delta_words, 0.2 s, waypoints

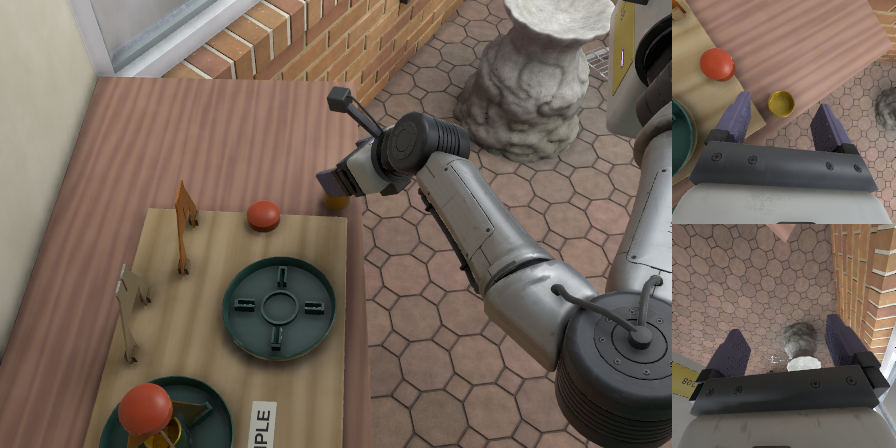R 131 459 887, -3 100 -2, -73 -1 68, 94. L 43 626 548, -50 74 45, 67 0 74, 75. Base. Camera 1496, 3 81 58, 100 -4 0

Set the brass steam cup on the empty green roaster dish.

R right 0 L right 0 tipaway 0 open 3 B500500500
